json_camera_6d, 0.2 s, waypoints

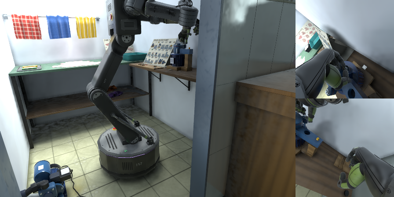R 323 -440 1257, 4 95 32, 87 -19 46, 23, tips 17 21 106, 17 73 107, 6 44 74, -10 40 66, -21 39 60. L 323 -467 1551, 3 95 32, 15 31 -94, 4, tips 17 -33 107, 18 -60 108, 6 -43 73, -10 -40 65, -21 -39 59. Base. Camera 1027, -3 -95 -32
{"right": {"position": [0.323, -0.440, 1.257], "rotation": [-0.499, -0.258, 0.828, 0.866, -0.187, 0.464], "gripper": 0.023, "thumb": [0.017, 0.021, 0.106], "index": [0.017, 0.073, 0.107], "middle": [0.006, 0.044, 0.074], "ring": [-0.010, 0.040, 0.066], "little": [-0.021, 0.039, 0.060]}, "left": {"position": [0.323, -0.467, 1.551], "rotation": [0.988, -0.077, 0.136, 0.153, 0.307, -0.939], "gripper": 0.004, "thumb": [0.017, -0.033, 0.107], "index": [0.018, -0.060, 0.108], "middle": [0.006, -0.043, 0.073], "ring": [-0.010, -0.040, 0.065], "little": [-0.021, -0.039, 0.059]}, "base": [0.000, 0.000, 0.000]}

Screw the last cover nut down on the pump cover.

{"right": {"position": [0.323, -0.439, 1.257], "rotation": [-0.499, -0.257, 0.828, 0.866, -0.187, 0.464], "gripper": 0.024, "thumb": [0.017, 0.020, 0.106], "index": [0.017, 0.074, 0.108], "middle": [0.006, 0.044, 0.074], "ring": [-0.010, 0.040, 0.066], "little": [-0.021, 0.039, 0.060]}, "left": {"position": [0.322, -0.466, 1.551], "rotation": [0.921, -0.144, 0.361, 0.388, 0.288, -0.876], "gripper": 0.003, "thumb": [0.017, -0.033, 0.106], "index": [0.018, -0.060, 0.107], "middle": [0.006, -0.043, 0.074], "ring": [-0.010, -0.041, 0.065], "little": [-0.021, -0.039, 0.059]}, "base": [0.000, 0.000, 0.000]}
